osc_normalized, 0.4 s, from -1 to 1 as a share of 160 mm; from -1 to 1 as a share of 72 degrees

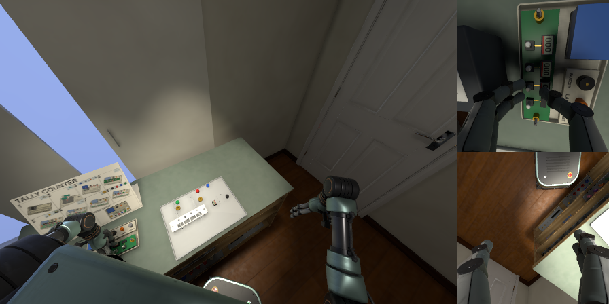R 451 -261 1013, 0 0 -100, 0 100 0, 126, tips 0 -75 146, 12 74 147, -12 74 147. L 171 590 835, -11 -9 -99, 77 62 -14, 22, tips 0 19 145, 12 -20 147, -12 -20 147. Base. Head 14 46. Camera 128 16 1664, 68 16 -72, 23 -97 0

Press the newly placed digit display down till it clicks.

[0.000, 0.006, 0.001, 0.000, 0.000, 0.000, -1.00, 0.000, 0.000, 0.000, 0.000, 0.000, 0.000, 0.000, 0.000, 0.000, 0.018, -0.017, 0.076, 0.004, 0.000, 0.016, 0.30, 0.000, 0.018, 0.001, 0.000, 0.000, 0.000, 0.000, -0.008, 0.000, 0.000, 0.000, 0.000, 0.000, 0.000]
